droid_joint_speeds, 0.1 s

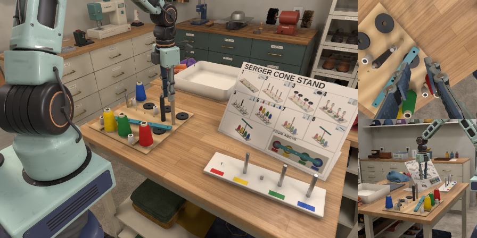R joints -29 28 -30 107 18 50 15, 495 35 187, 0 0 -100, -43 -90 0, 30. Torso joints 408. Base. Camera -137 -479 597, 67 50 -54, 58 -81 -3

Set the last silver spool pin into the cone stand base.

[-0.26, 0.17, 0.26, -0.32, -0.05, 0.10, 0.00, 0.78, 0.000, 0.000, 0.000, 0.00]
